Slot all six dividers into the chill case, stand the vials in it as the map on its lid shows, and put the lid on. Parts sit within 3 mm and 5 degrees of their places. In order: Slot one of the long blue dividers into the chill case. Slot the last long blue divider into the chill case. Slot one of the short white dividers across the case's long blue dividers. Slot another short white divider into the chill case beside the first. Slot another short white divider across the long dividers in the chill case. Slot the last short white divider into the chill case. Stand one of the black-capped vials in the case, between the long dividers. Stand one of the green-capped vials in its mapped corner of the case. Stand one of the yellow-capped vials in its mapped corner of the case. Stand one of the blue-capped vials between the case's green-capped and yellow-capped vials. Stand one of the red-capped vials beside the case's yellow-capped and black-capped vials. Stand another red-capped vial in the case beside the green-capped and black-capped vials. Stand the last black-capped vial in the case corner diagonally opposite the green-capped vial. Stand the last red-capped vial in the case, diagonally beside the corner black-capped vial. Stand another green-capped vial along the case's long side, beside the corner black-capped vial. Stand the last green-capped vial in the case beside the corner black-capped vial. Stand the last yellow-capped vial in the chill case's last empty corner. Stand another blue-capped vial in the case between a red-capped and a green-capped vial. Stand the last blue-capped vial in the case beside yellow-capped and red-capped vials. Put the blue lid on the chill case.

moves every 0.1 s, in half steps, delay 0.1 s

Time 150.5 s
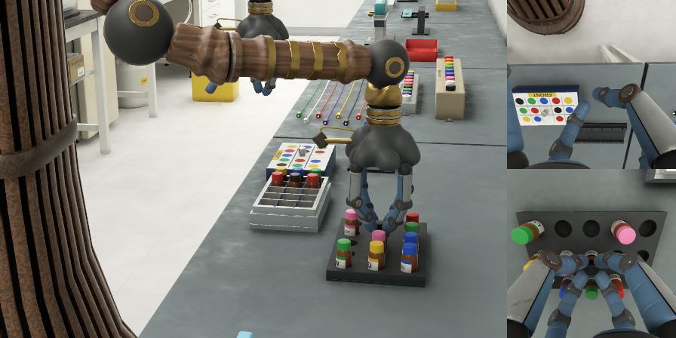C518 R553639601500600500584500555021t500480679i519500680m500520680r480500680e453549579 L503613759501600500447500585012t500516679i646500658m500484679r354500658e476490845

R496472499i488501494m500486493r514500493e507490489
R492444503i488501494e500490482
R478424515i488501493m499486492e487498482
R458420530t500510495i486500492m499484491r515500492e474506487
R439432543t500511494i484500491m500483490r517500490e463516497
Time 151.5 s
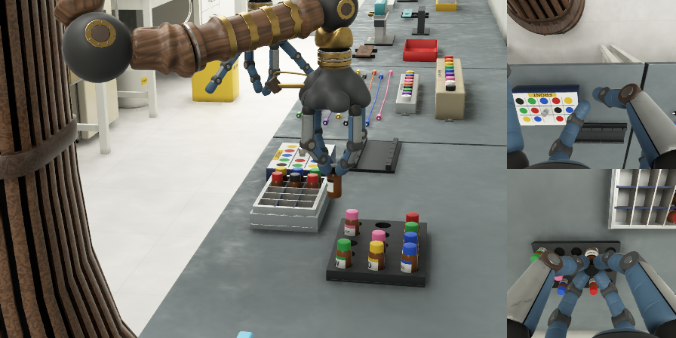C518 R532617618501600500584499554017t500482678i518499678m500518679r482500679e435557578 L502613759501600500447500585012t500516679i646500658m500484679r354500658e476490845

R412502566e449526527
R414504564e453522523
R421514557e458516518
R434528547e467510511
R458540530
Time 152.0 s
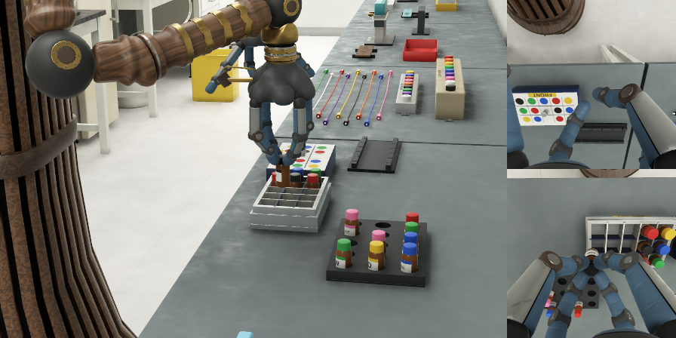C518 R509619636501600500584499554017t500482678i518499678m500518679r482500679e419564584 L502613759500600500447500585012t500516679i646500658m500484679r354500658e476490845

R481544511
R494528501
hold
hold
hold
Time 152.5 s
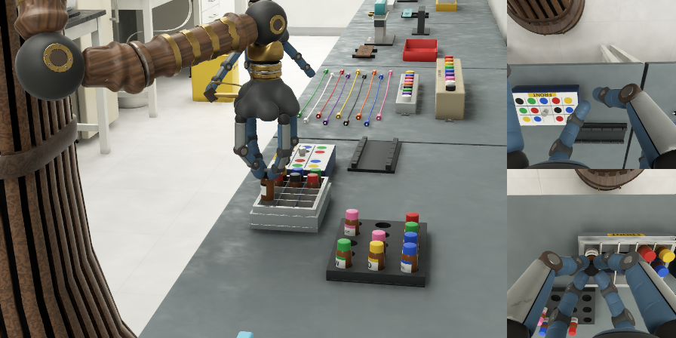C518 R504627640500600500584500555017t500482678i518499678m500518679r482500679e416564584 L503613759500600500447500585012t500516679i646500658m500484679r354500658e477490845

R496514499
R496530499500502500500
R498538498
R498536498
R498530498
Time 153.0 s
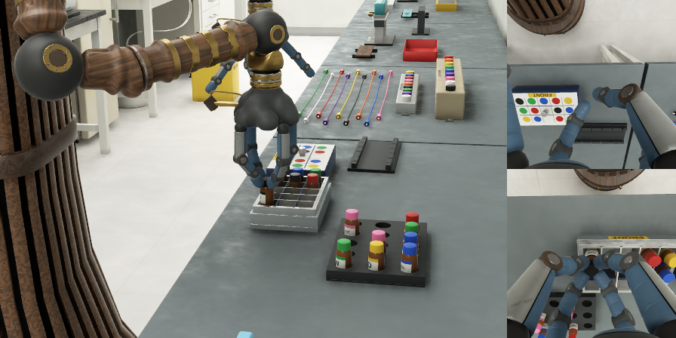C518 R503633640500600500584500554017t500482678i518499678m500518679r482500679e415564584 L502613759501600500447500585012t500516679i646500658m500484679r354500658e476490845

R498520498
R496510499
hold
hold
hold
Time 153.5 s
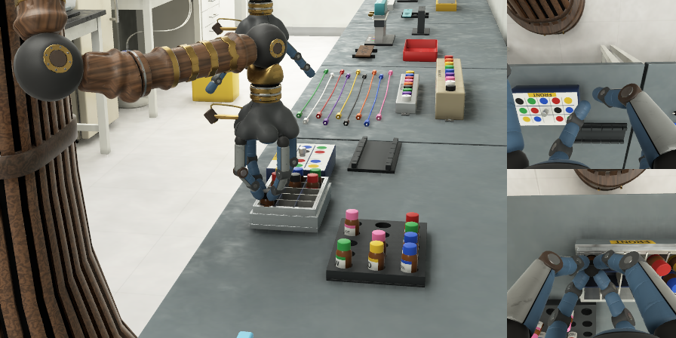C518 R503638640500600500584500554017t500482678i518499678m500518679r482500679e415565584 L503613759501600500447500585012t500516679i646500658m500484679r354500658e476490845

R498498498500496500500t500506497i492500496m500491495r509500495
R498498498500494500500t500499500i499500500m500499500r501500500
Ri501500500m500501500r499500500
Rt500499500i501500500m500501500r499500500
R498498498t500498499i502500499m500502499r498500499
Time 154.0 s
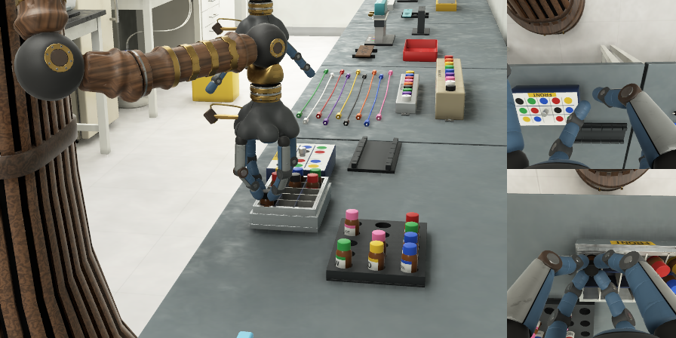C518 R503637640500600500583500556021t500480679i520499679m500520679r480500679e416564584 L503613759501600500447500585012t500516679i646500658m500484679r354500658e476490845

Rt500497499i503500499m500503499r497500499
Rt500496500i504500500m500504500r496500500
R500492498i503500500
R503470495e503502506
R513452490i501500500m500501500
R543458478
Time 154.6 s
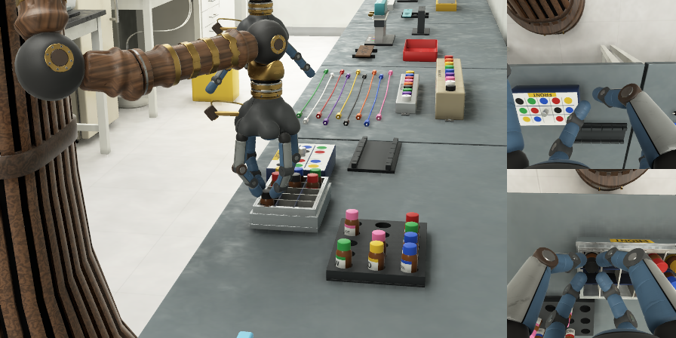C518 R504634640500600500583500556028t500476679i524499678m500524679r476500679e416564584 L503613759501600500447500585012t500516679i646500658m500484679r354500658e476490845

R572476466i500501501
R587490458
R593498455
R593500455
R591500455
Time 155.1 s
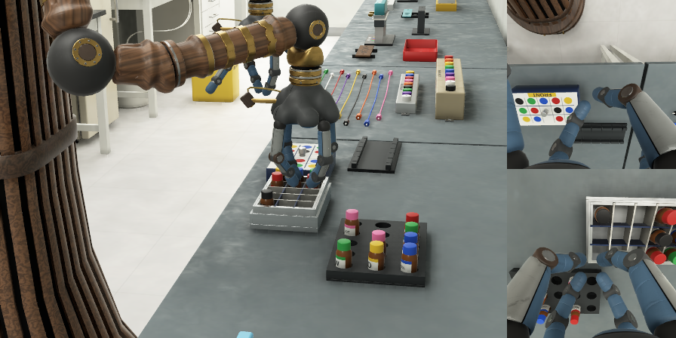C518 R524628631499600500583501556029t500476679i524500679m500524679r476500679e430563586 L503613759501600500447500585012t500516679i646500658m500484679r354500658e477490844

R591498455499502496500e582460479
R593498455e584454480
R594498453e583452489
R593498455e580452497
R591500455e579450503
